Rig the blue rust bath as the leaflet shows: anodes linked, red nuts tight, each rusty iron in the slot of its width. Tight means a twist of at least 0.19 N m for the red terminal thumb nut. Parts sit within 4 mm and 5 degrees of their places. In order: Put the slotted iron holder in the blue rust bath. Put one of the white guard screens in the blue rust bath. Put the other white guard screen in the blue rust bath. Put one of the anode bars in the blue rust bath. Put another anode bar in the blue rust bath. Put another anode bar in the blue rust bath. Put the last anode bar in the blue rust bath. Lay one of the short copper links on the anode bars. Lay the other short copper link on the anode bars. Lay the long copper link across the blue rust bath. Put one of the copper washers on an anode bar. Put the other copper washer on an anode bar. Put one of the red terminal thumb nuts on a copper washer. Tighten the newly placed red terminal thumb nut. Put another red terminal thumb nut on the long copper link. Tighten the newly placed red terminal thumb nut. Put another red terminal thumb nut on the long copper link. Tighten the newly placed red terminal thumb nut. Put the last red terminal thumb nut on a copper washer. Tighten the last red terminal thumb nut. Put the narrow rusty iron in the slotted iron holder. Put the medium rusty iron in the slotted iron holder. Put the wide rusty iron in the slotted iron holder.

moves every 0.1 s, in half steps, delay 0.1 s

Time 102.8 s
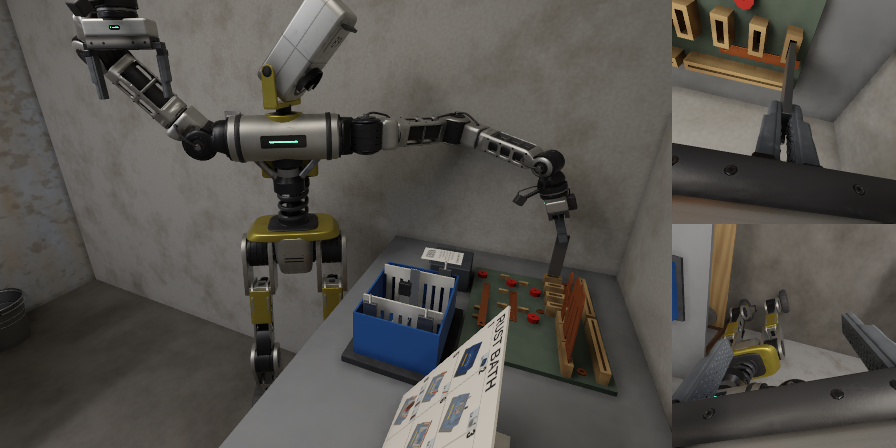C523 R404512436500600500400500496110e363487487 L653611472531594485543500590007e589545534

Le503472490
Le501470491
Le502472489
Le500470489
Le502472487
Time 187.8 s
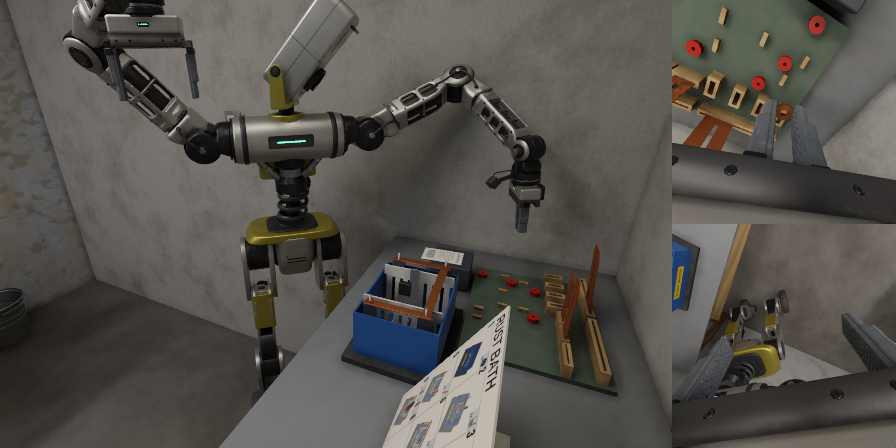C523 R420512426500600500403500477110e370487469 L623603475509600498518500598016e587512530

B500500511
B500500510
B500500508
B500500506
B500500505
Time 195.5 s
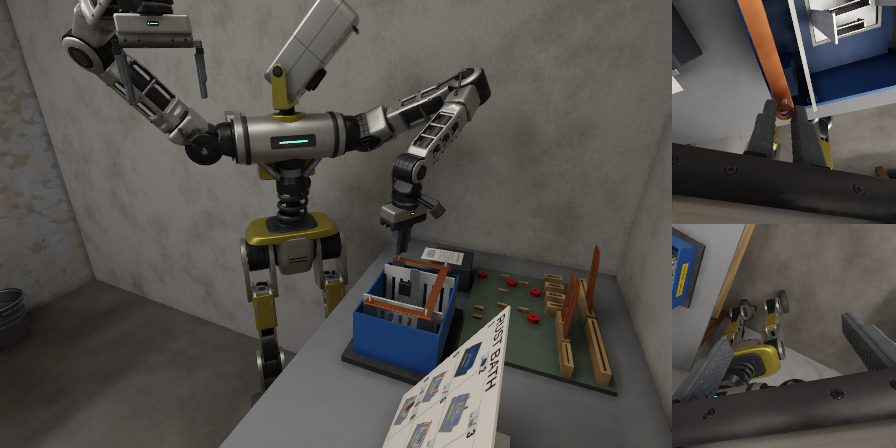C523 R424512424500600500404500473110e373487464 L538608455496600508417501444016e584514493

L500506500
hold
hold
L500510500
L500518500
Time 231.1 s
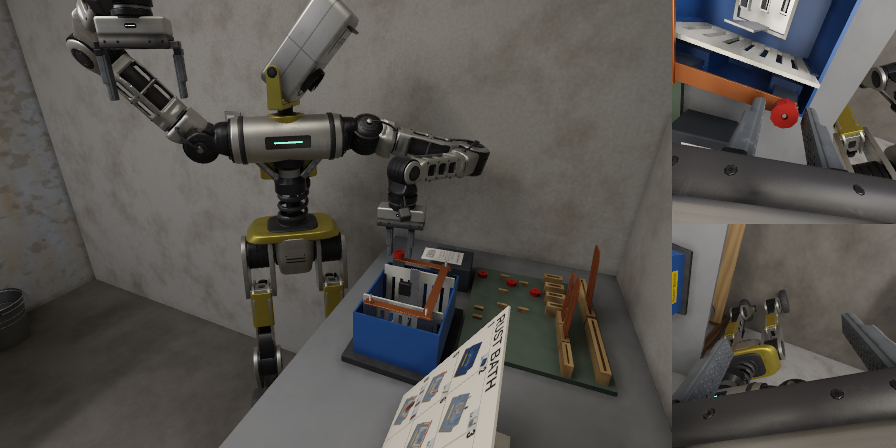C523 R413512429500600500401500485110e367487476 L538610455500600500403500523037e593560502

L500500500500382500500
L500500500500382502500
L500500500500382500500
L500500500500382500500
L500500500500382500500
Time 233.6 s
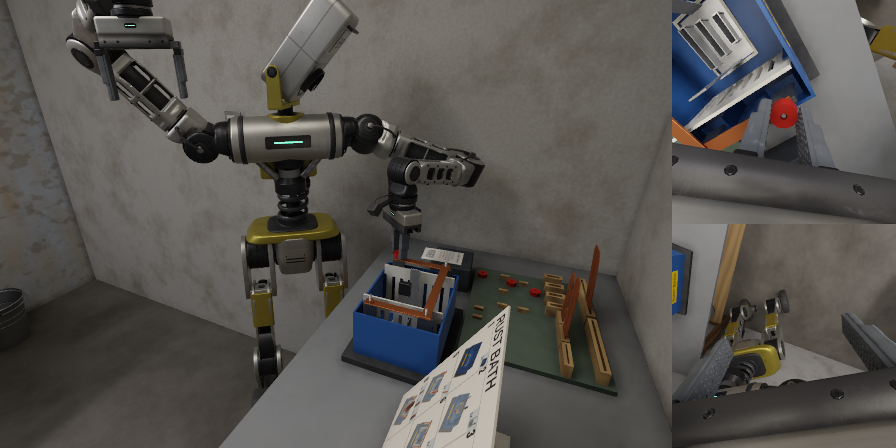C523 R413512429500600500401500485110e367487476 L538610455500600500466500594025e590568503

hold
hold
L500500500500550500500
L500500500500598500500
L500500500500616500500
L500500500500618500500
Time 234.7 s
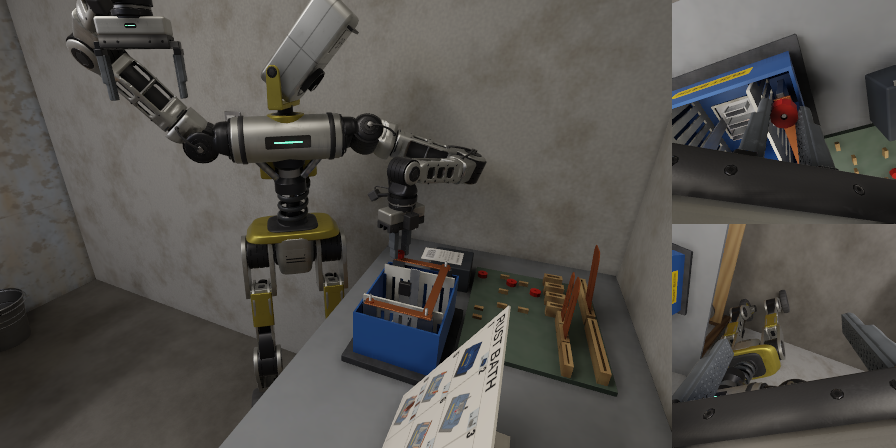C523 R413512429500600500401500485110e367487476 L538610455500600500590500544025e591566502

L500500500500620500500e506484501
L500500500500620500500
L500500500500618500500
L500500500500618500500
L500500500500618500500
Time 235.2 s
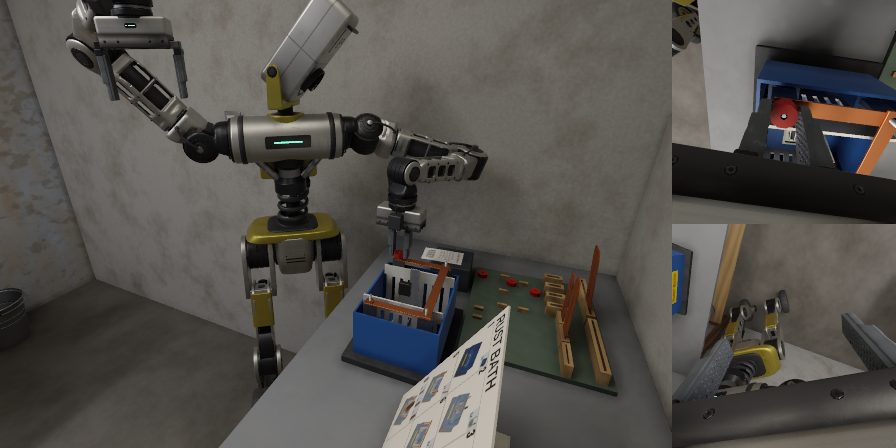C523 R413512429500600500401500485110e367487476 L538610455500600500579500439025e592563502

L500500500500618500500
L500500500500620500500
L500500500500620500500
L500500498500618500500
L500500498500618500500
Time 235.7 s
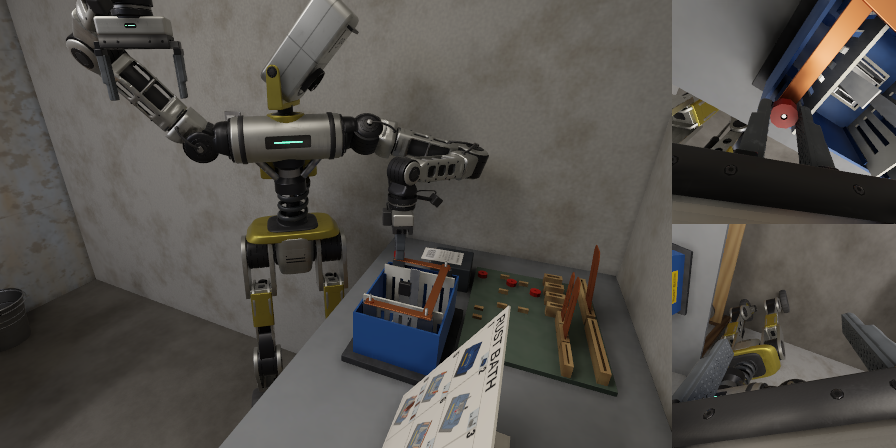C523 R413512429500600500401500485110e367487476 L538610455500600500480500402025e592562502

L500500498500618500500
L500500500500618500500
L500500500500616500500
L500500498500596500500
L500500500500568500500
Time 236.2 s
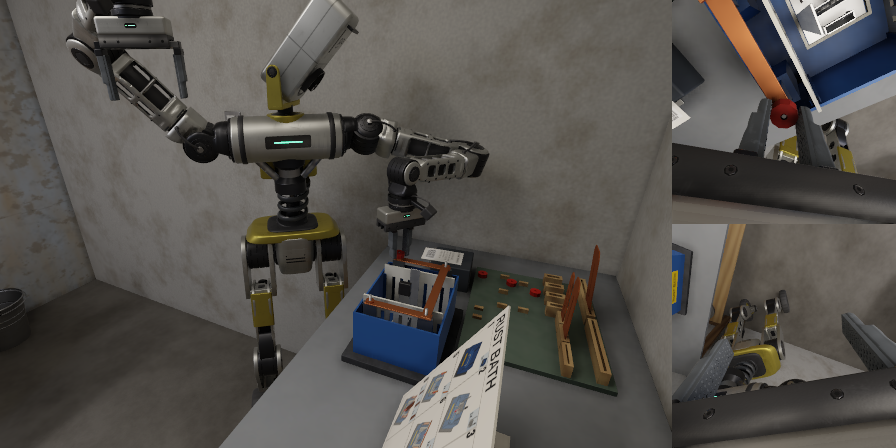C523 R413512429500600500401500485110e367487476 L538610455500600500404500473025e593561502

L500500500500536500500
L500500500500514500500
hold
hold
L500500500500524500500
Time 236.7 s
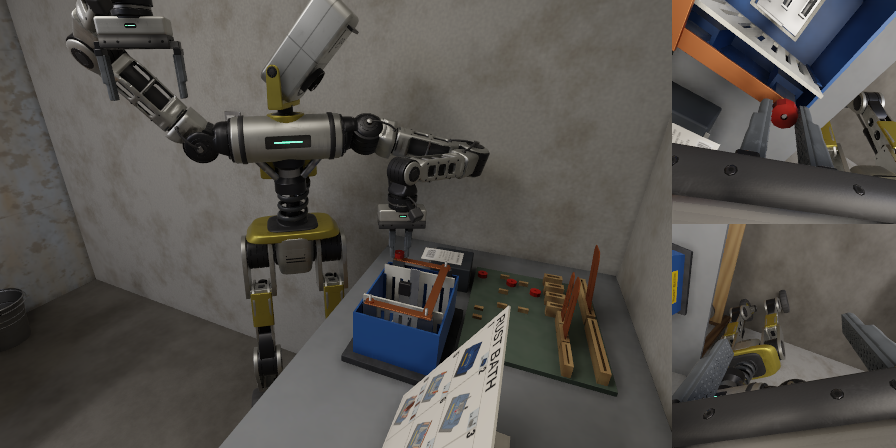C523 R413512429500600500401500485110e367487476 L538610455500600500400500504024e593560502

L500500500500542500500
L500500500500534500500
hold
hold
L500500500500504500513
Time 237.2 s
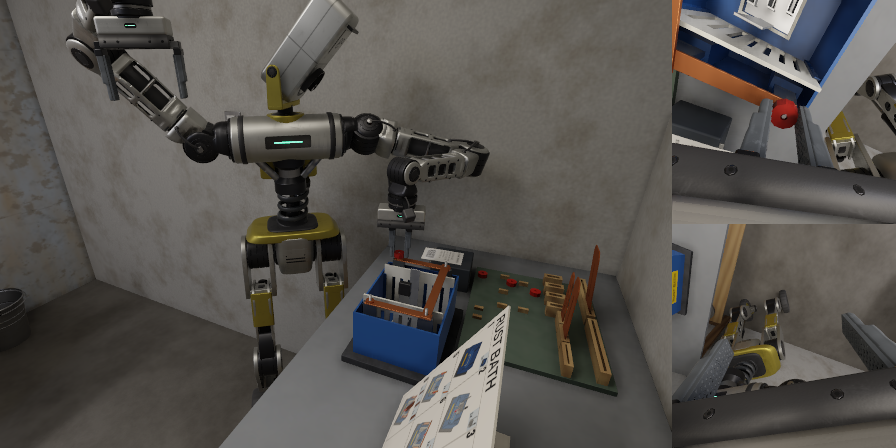C523 R413512429500600500401500485110e367487476 L538610455500600500403500523024e593560502

hold
hold
hold
L500496500
L500478500
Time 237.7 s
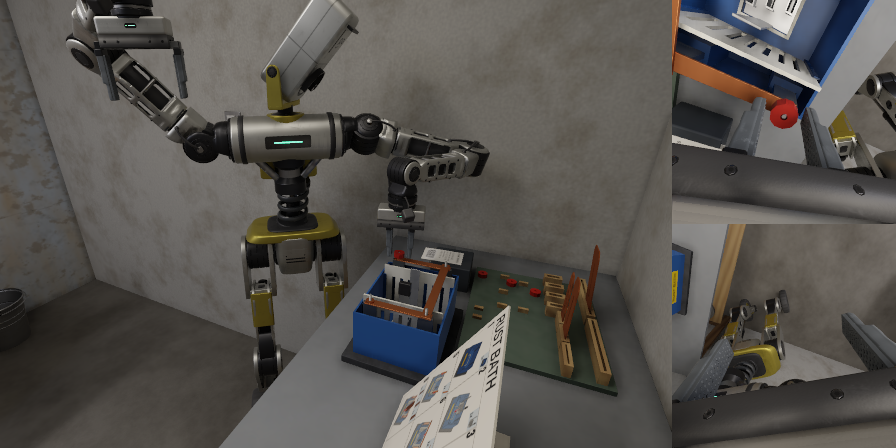C523 R413512429500600500401500485110e367487476 L538610455500600500403500525037e593560502

L500456500
L500448500
L500454500
L500474500
hold
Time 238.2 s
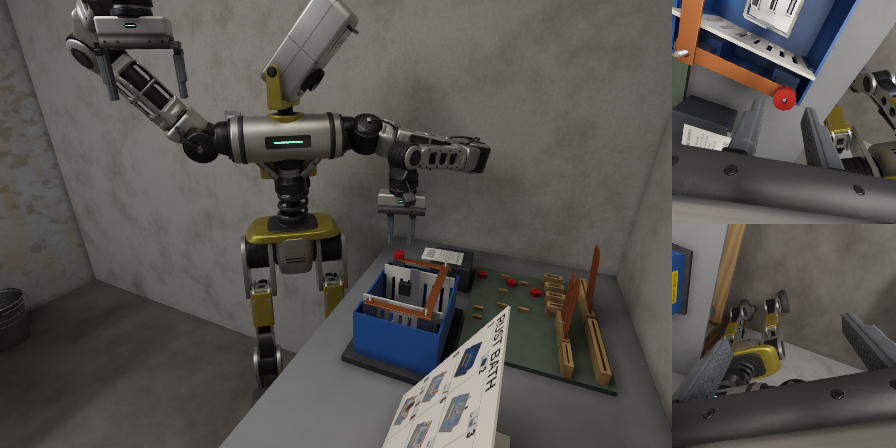C523 R413512429500600500401500485110e367487476 L538600455500600500403500525037e593558500

L500500500
hold
B500500499
B500500489
B500500472
R498500500 B500500456
L498500499 B500500447
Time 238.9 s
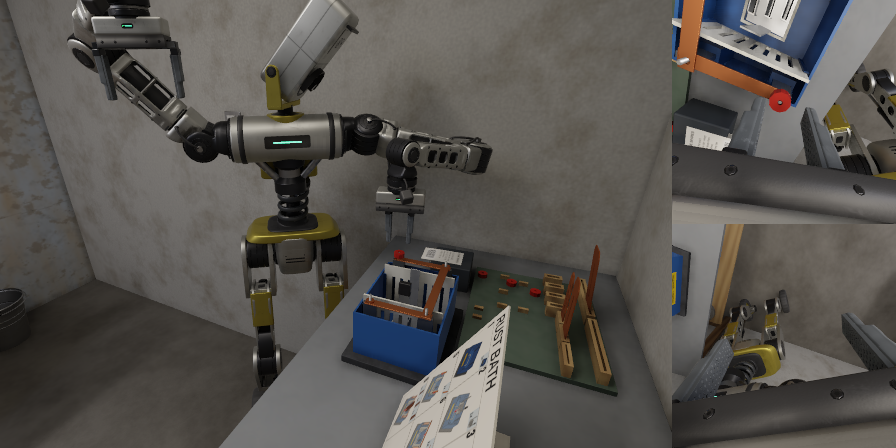C523 R410512431500600500401500488110e366487479 L536599452500600500404500529037e592558495

R498500501 B500500449
B500500460
B500500478
hold
R504500498 L503500501
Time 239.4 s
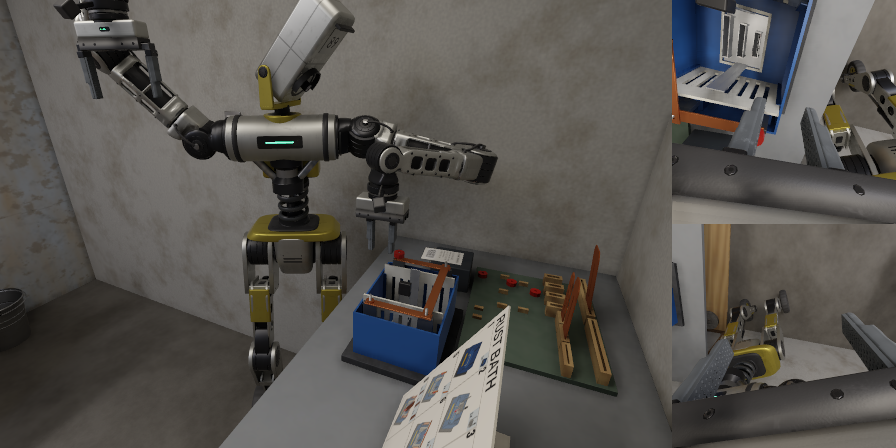C523 R397512441500600500400500504110e361487496 L524599442500600500410500543037e587558474

hold
R500500500
hold
hold
L500500500
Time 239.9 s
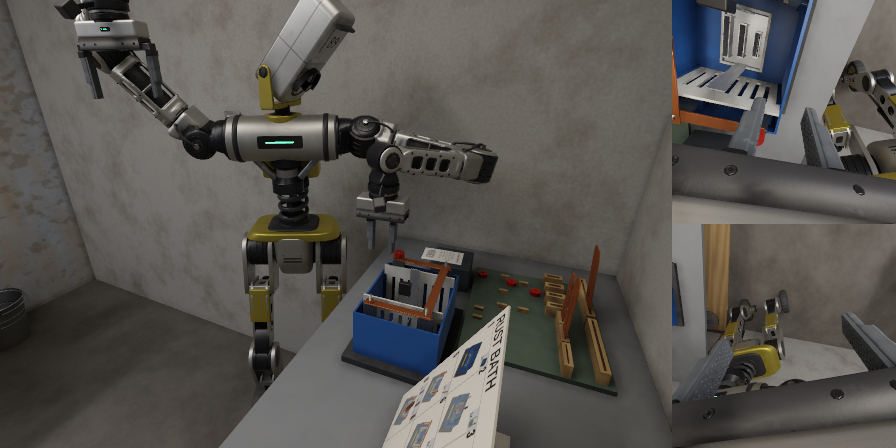C523 R397512441500600500400500504110e361487495 L525599442500600500410500543037e587558475

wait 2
L504470500
L513442501500498500505
L530436504500482500500
L546448506500464500500
L558466507500450500500
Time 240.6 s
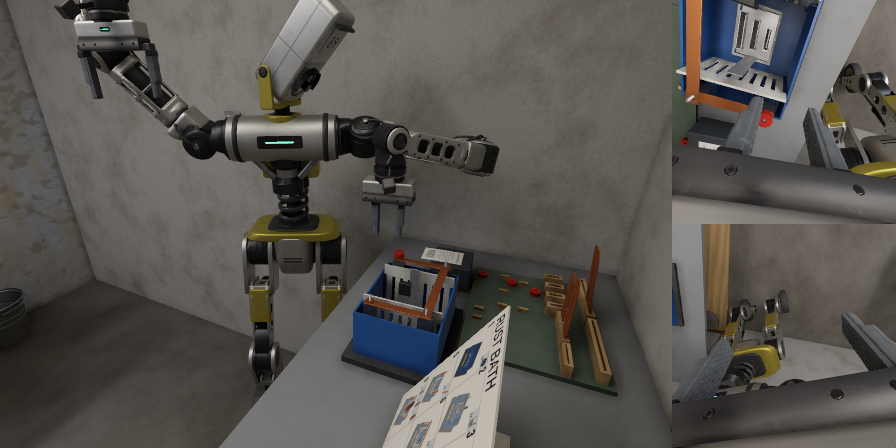C523 R397512441500600500400500504110e361487495 L529588442500600500406500535042e588554477

L564482507500440500500
L571494508502436499500
L577500510500436500500
L580502508500436500500
L578502509500436500500
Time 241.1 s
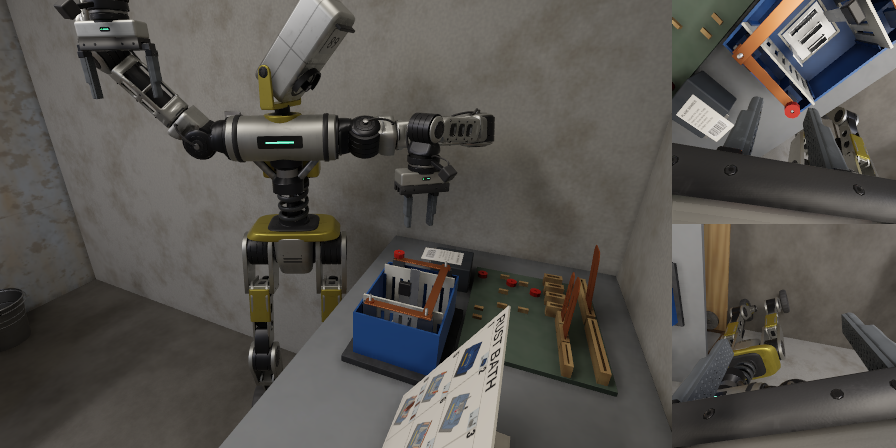C523 R397512441500600500400500504110e361487495 L548585445500600500402500478042e593540498

L577506512500434500500
L576510514500434500500e487464560
L575512515500436500500
L573516516500436500500
L574522519499436498500
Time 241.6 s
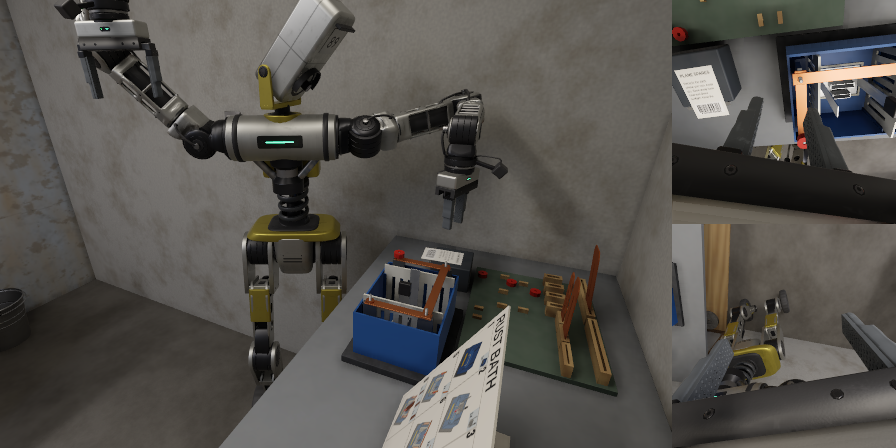C523 R397512441500600500400500504110e361487495 L569587448499600500433500425042e591528516

L578526522499436498500
L578532527500436500500
L577540529500436500500
L576546532500436500500
L573548536500436500500e494498516
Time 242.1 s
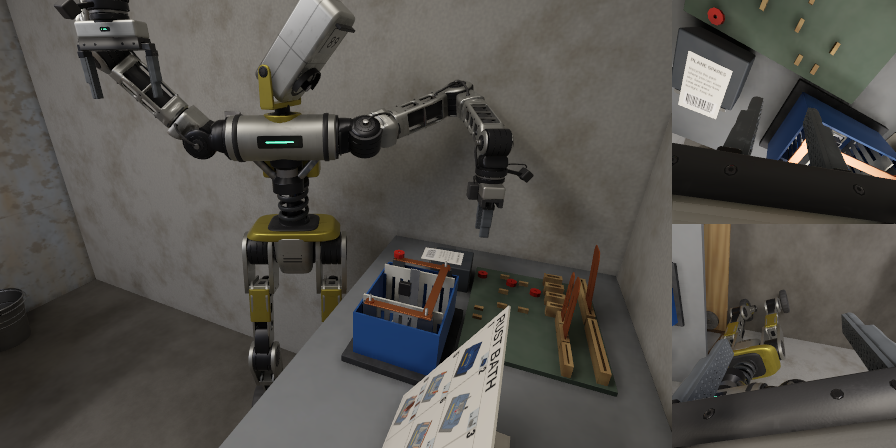C523 R397512441500600500400500504110e361487495 L590596455499600500489500401042e587522524

L572552538501436497500
L571554536501436497500
L571554536500436500500
L569554537500436500500
L565558537500436500500
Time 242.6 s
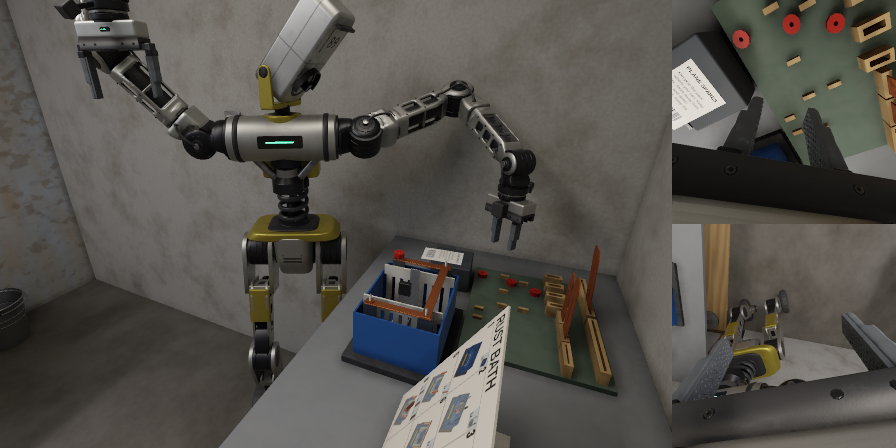C523 R397512441500600500400500504110e361487495 L609611466499600500548500412042e586522526

L558562531499440498500
L548574525499454498500
L537582519500472500500
L522576510500486500500
L509560505
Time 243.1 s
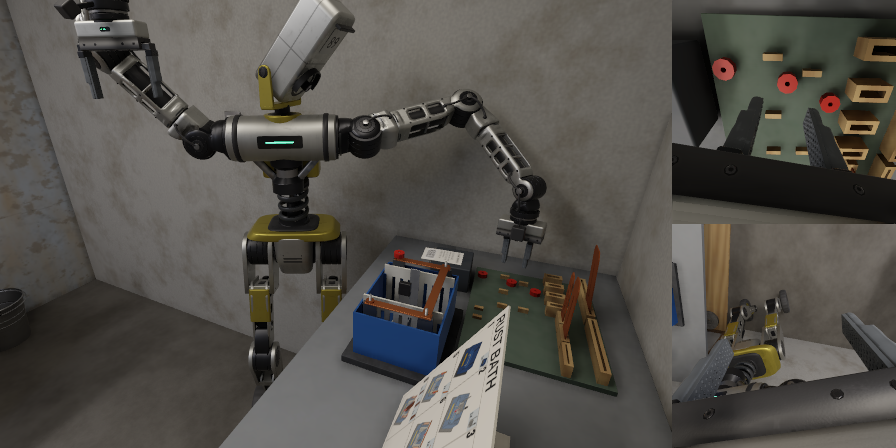C523 R397512441500600500400500504110e361487495 L622630473499600500580501440042e590528519

L501532502
hold
L500500500
hold
L500502500
L501516502501502497500
L504530505501504497500
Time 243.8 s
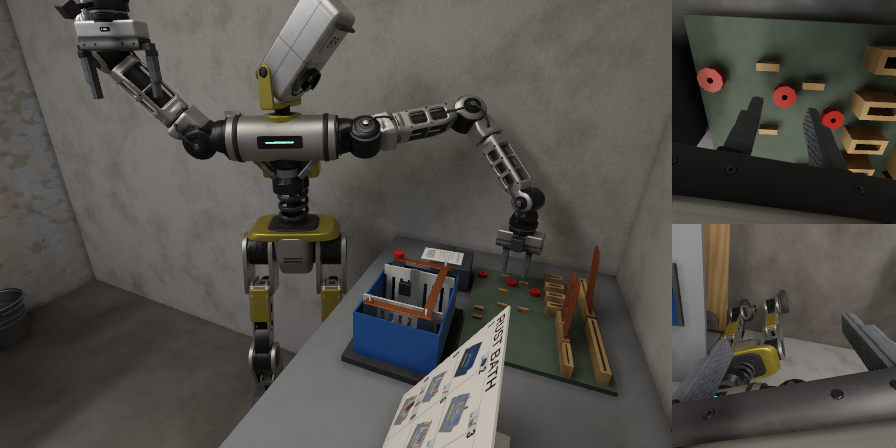C523 R397512441500600500400500504110e361487495 L623637473500600500581500441042e591532515

L503536503
L502534499
L498528501
L501520502
L500510500
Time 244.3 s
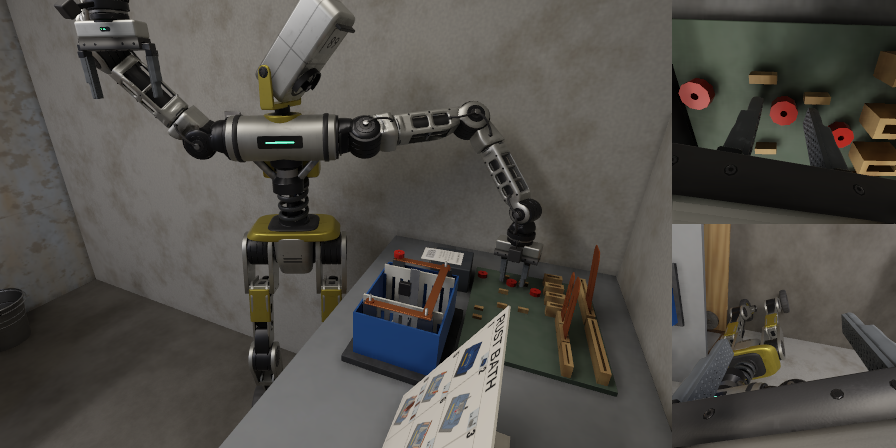C523 R397512441500600500400500504110e361487495 L624645474501600500580500439042e593536510

hold
hold
L500500500500500500460
L500500500500500500460
L500500500500500500475
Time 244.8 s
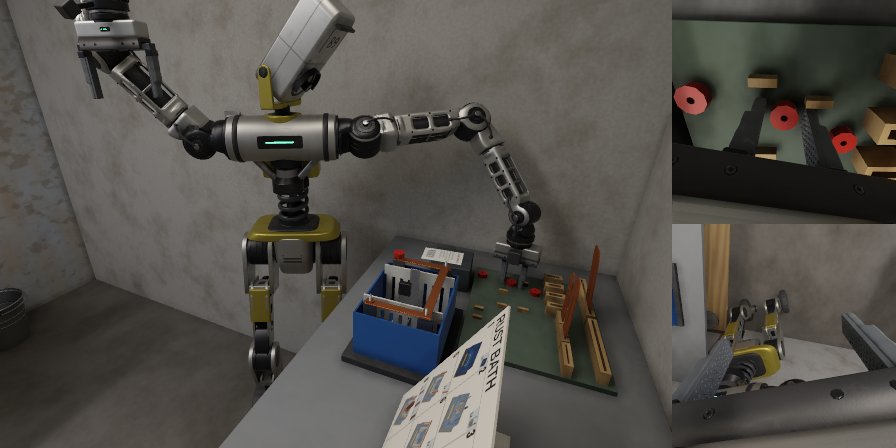C523 R397512441500600500400500504110e361487495 L623646474501600500580500439025e593536510

hold
L500490500
L500472500e497490519
L500462500e495486528
L500460500
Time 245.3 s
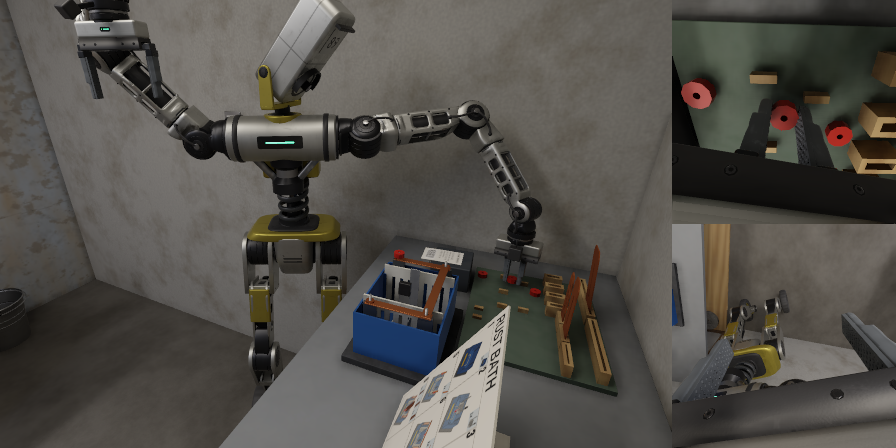C523 R397512441500600500400500504110e361487495 L624642474501600500579499439024e593535512

L500472500
L500488500
hold
hold
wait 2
L495474498
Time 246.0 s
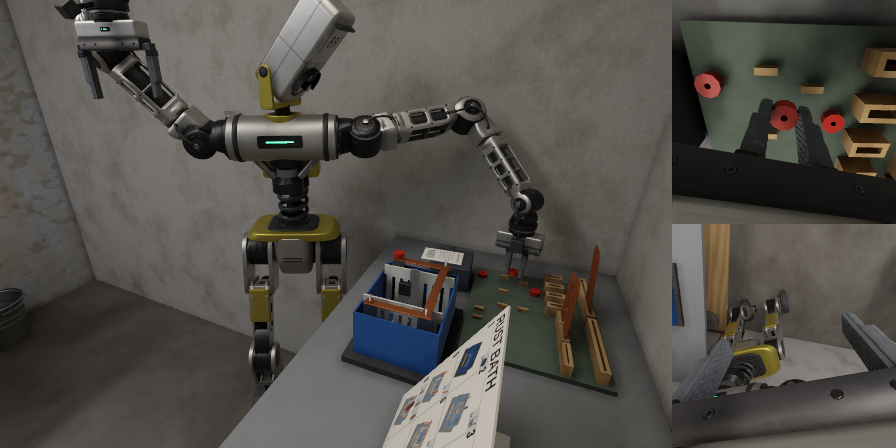C523 R397512441500600500400500504110e361487495 L624638474501600500580500439024e592533515

L486448493500496500500
L468440486500474500500
L450446476501452502500
L440452468501442502500
L434456464500440500500
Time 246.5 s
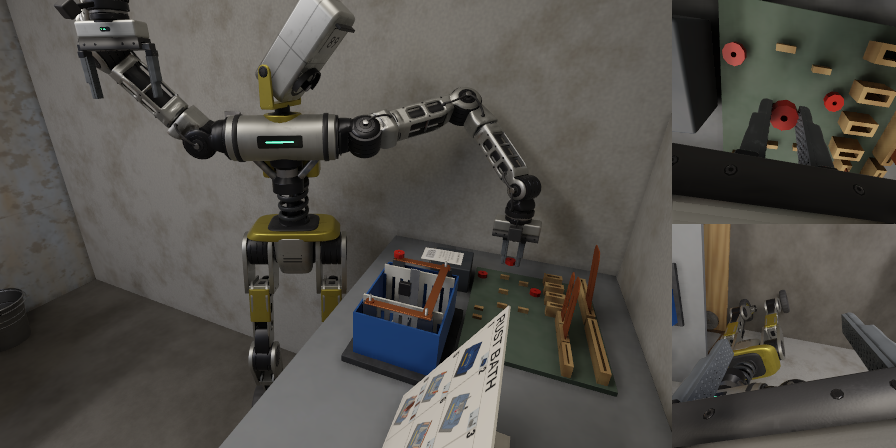C523 R397512441500600500400500504110e361487495 L617626471501600500589500455024e589526520

L432456465498440501500e492482508
L432456465499440503500
L431456463501440502500
L432456465500438500500
L432456465500438500500
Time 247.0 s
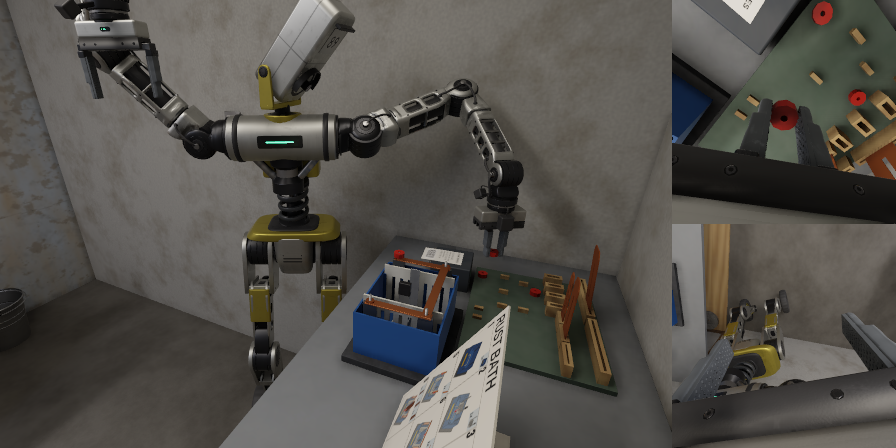C523 R397512441500600500400500504110e361487495 L599614461500600500600500509024e587520521

L430456465499440503500
L429456464499440503500
L431456463500440500500e508512483
L432456465500440500500e511522475
L432458465501438502500
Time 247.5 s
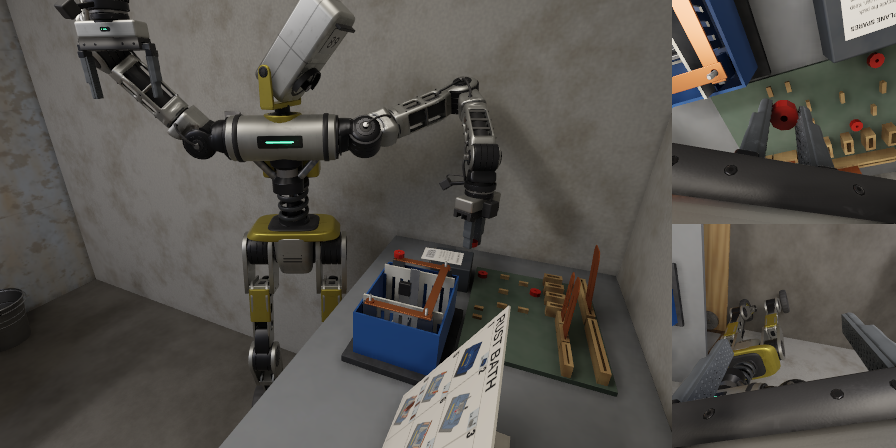C523 R397512441500600500400500504110e361487495 L580601451500600500579500561024e588520518

L437466467501440502500
L446480472500446500500
L463508481500464500500
L480532489
L492526497
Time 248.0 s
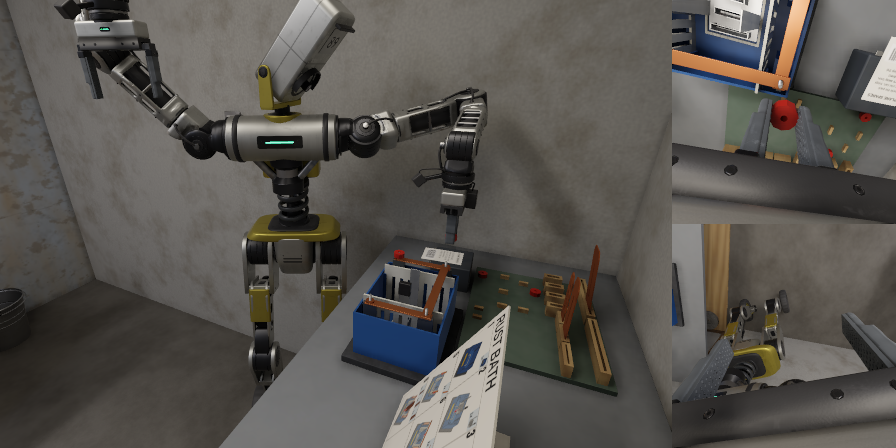C523 R397512441500600500400500504110e361487495 L565595443500600500541500591024e591527509

L497508499498500501500
L500500500
hold
hold
hold
L502500499
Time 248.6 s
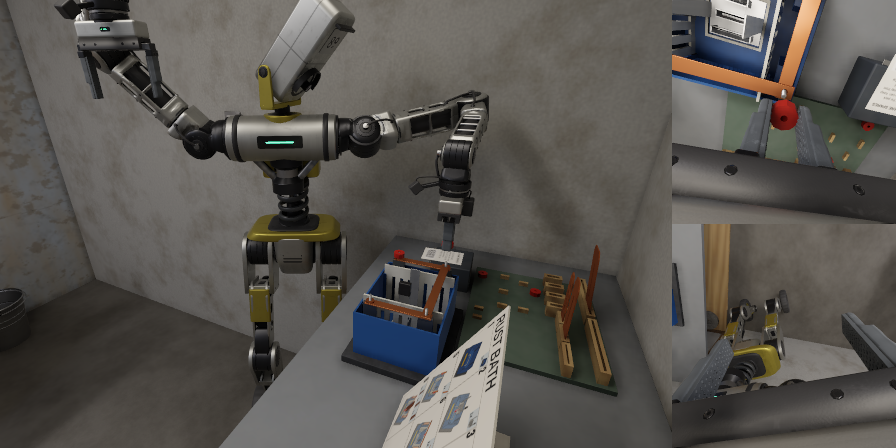C523 R397512441500600500400500504110e361487495 L564598442500600500540500592024e592528507

hold
hold
hold
L501518502
L503536501
L502540499502500499500
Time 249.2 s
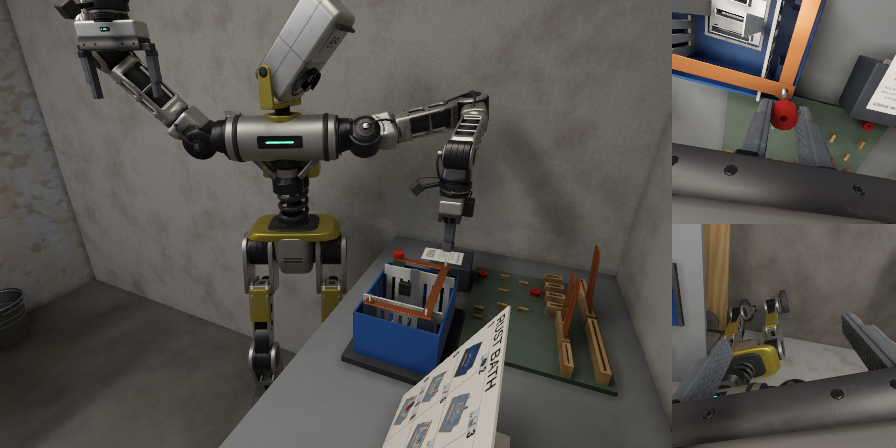C523 R397512441500600500400500504110e361487495 L564600442500600500540500592024e592528507

L500534500
L500518500
L500506500
hold
hold
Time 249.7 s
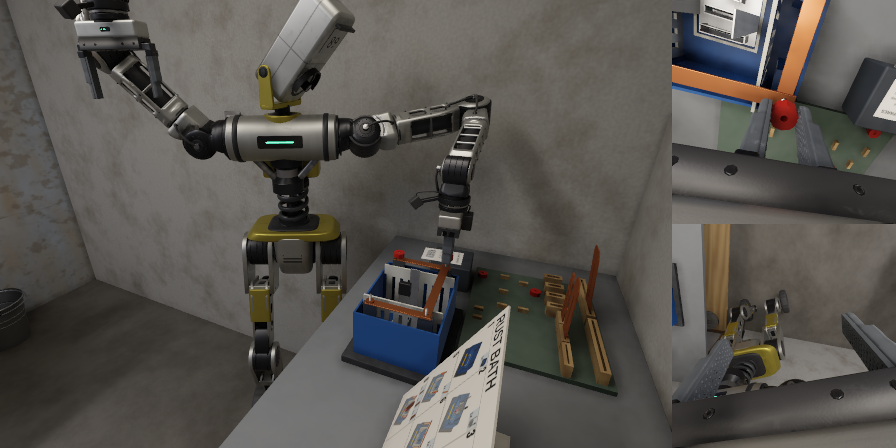C523 R397512441500600500400500504110e361487495 L564607442500600501540499592024e592530505

L500504500
L500508500
L500510500
L500510500
L500506500
hold
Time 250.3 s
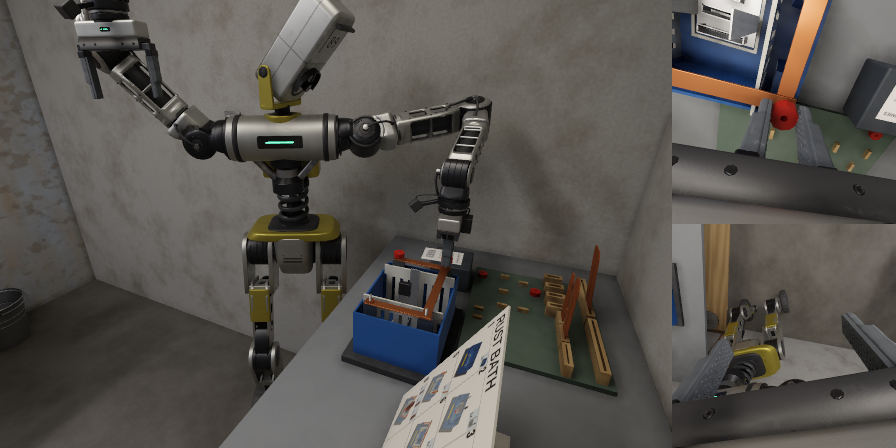C523 R397512441500600500400500504110e361487495 L564609442500600501540499592024e592531504

hold
L500504500
L500508500500508500500
L500506500500548500500
L502502499499590498500
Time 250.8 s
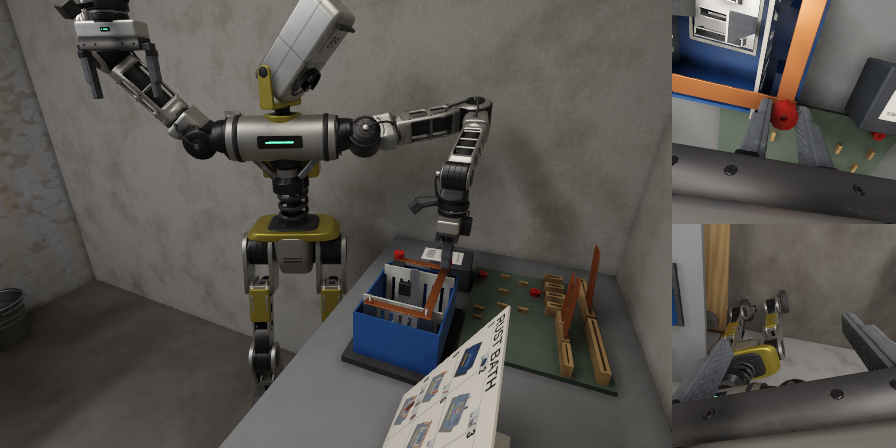C523 R397512441500600500400500504110e361487495 L564610442500600501546499589024e593531504

L502502499499610498500
L502502499500614500500
L502502499500616500500
L502502499500614500500
L502502499500614500500
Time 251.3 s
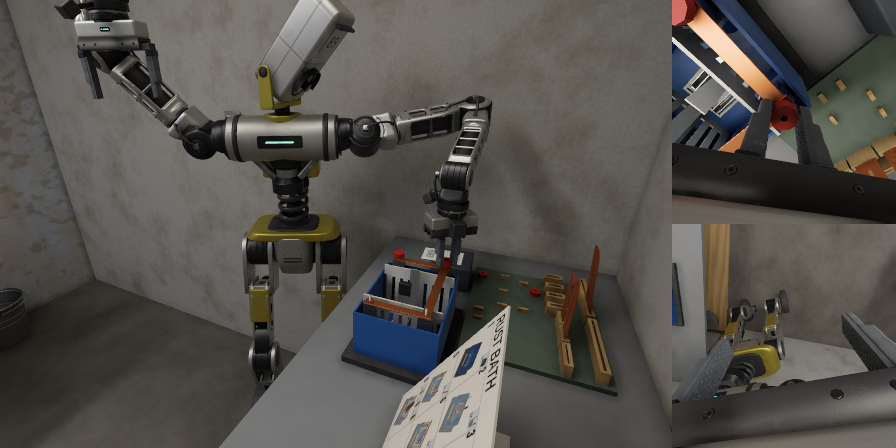C523 R397512441500600500400500504110e361487495 L564610442500600500600500506024e592531504

L500502500500614500500
L500502500500614500500
L500502500500614500500e501504502
L500502500500614500500
L500502500500616500500
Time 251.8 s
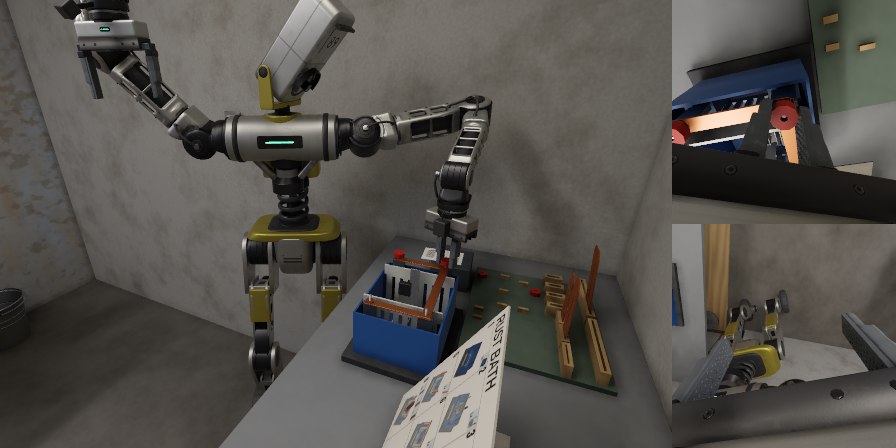C523 R397512441500600500400500504110e361487495 L564610442500600500553500415024e592530504

L500502500500616500500
L500502500500614500500
L500502500500614500500
L500502500500614500500
L501502502500614500500
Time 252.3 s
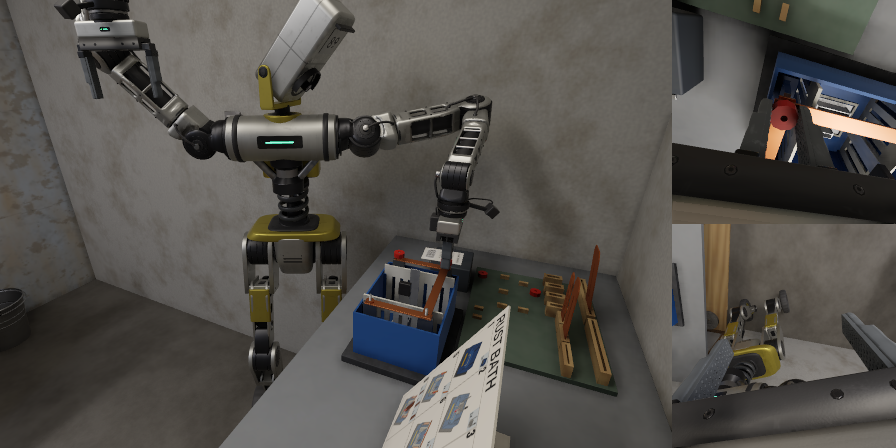C523 R397512441500600500400500504110e361487495 L564610442500600500450500413024e592530504

L501502502500614500500
L500502500502614499500e503506501
L500502500502610499500
L500502500500590500500
L501502502500562500500
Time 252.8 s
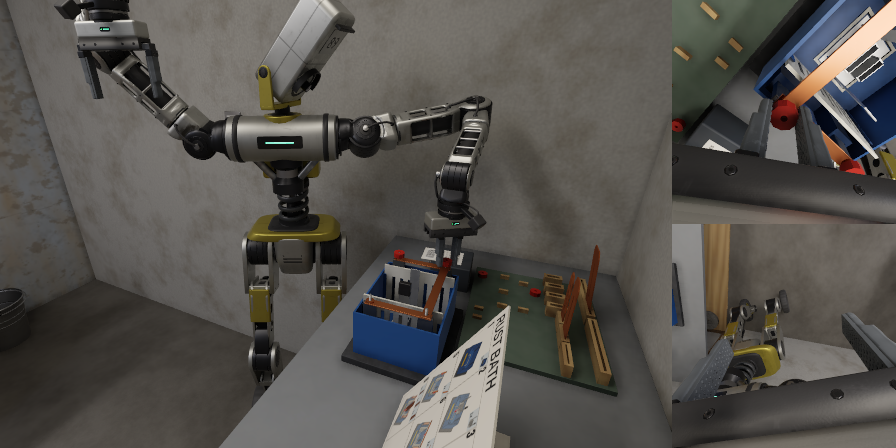C523 R397512441500600500400500504110e361487495 L564610442500600500400500498024e592531504

L501502502500532500500
L500502500500512500512
hold
hold
hold
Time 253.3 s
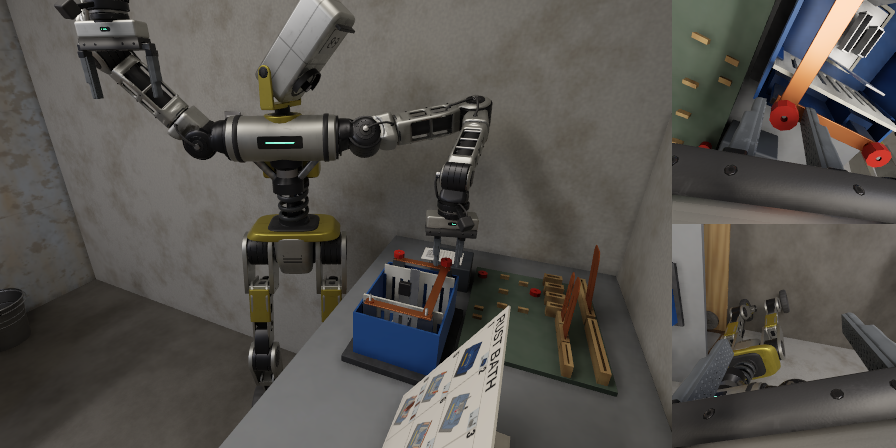C523 R397512441500600500400500504110e361487495 L564611442500600500402500520036e592531504

L500500500500490500500
L500498500500450500500
L502498499500406500500
L500498500500386500500
L500498500500382500500
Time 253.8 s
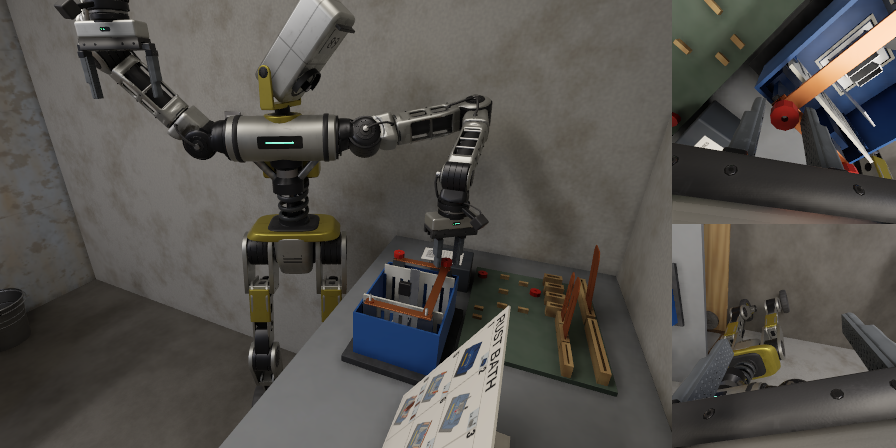C523 R397512441500600500400500504110e361487495 L564610442500600500404500473036e592530504

L500498500500382500500e502504504
L500498500500382500500
L500498500500382500500
L500498500500380500500
L500498500500380500500
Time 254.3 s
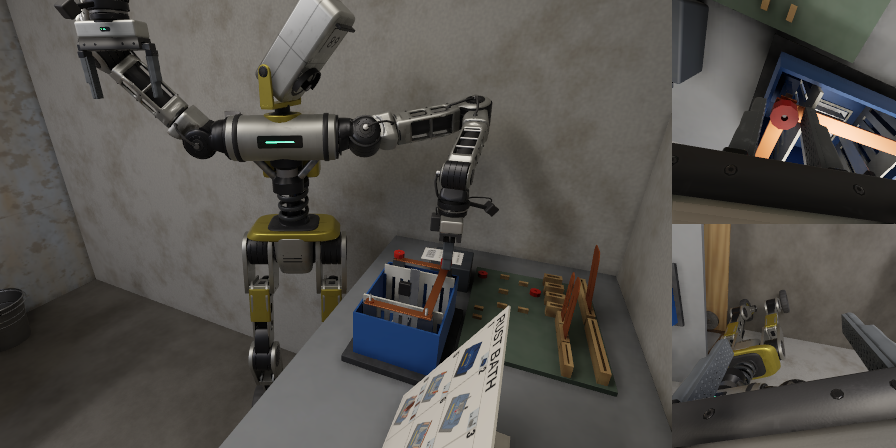C523 R397512441500600500400500504110e361487495 L564610442500600500482500402036e592530504

L500500500500382500500
L500500500498382501500
L500500500498382501500
L500500500500382500500
L499500498500382500500
